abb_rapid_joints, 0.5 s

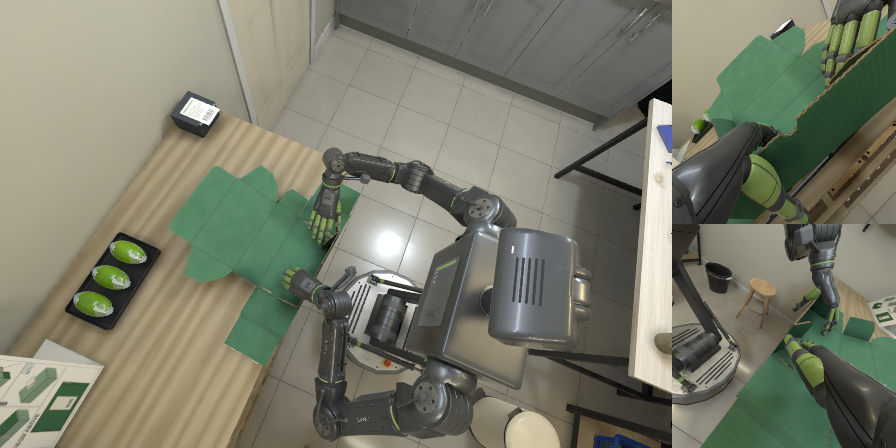R joints 35 32 -27 92 80 -100 -57, 419 -178 869, -14 -3 -99, -9 100 -2, 29, tips 54 103 76, 25 141 100, 4 154 102, -18 145 98, -40 123 85. L joints 31 30 -56 125 12 -86 51, 415 66 862, 8 -2 -100, -97 23 -8, 96, tips 15 13 123, 21 -106 124, 3 -106 125, -13 -107 121, -28 -104 102. Torso joints 432. Base. Camera 348 190 1885, 5 -32 -94, -92 -39 9
T_ROB_R: MoveAbsJ [34.9,32.2,-26.8,92.0,80.3,-100.4,-57.1], vmax, fine, tool0;
T_ROB_R: g_MoveTo 29.2;
T_ROB_R: Set_thumb [53.8,103.4,75.8];
T_ROB_R: Set_index [24.9,141.2,100.0];
T_ROB_R: Set_middle [4.0,154.0,101.6];
T_ROB_R: Set_ring [-18.2,144.6,97.5];
T_ROB_R: Set_little [-39.8,122.5,85.2];
T_ROB_L: MoveAbsJ [30.8,30.2,-55.7,124.7,12.1,-86.2,50.9], vmax, fine, tool0;
T_ROB_L: g_MoveTo 96.0;
T_ROB_L: Set_thumb [14.6,12.7,122.7];
T_ROB_L: Set_index [21.2,-105.8,123.8];
T_ROB_L: Set_middle [3.1,-105.6,125.3];
T_ROB_L: Set_ring [-12.6,-106.7,121.5];
T_ROB_L: Set_little [-28.1,-104.1,102.4];
Set_torso [432.3];
Set_base [0.0,0.0,0.0];

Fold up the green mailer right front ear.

T_ROB_R: MoveAbsJ [40.2,34.7,-30.3,93.0,85.3,-100.2,-53.5], vmax, fine, tool0;
T_ROB_R: g_MoveTo 29.4;
T_ROB_R: Set_thumb [55.2,104.9,72.8];
T_ROB_R: Set_index [28.3,144.5,93.1];
T_ROB_R: Set_middle [4.2,153.8,101.9];
T_ROB_R: Set_ring [-17.4,144.9,97.6];
T_ROB_R: Set_little [-39.7,122.6,85.1];
T_ROB_L: MoveAbsJ [31.2,29.6,-55.6,122.2,15.7,-87.0,49.9], vmax, fine, tool0;
T_ROB_L: Set_thumb [14.5,12.2,122.9];
T_ROB_L: Set_index [21.2,-106.5,123.8];
T_ROB_L: Set_middle [4.9,-100.3,127.8];
T_ROB_L: Set_ring [-12.6,-106.8,121.3];
T_ROB_L: Set_little [-27.6,-104.9,101.7];
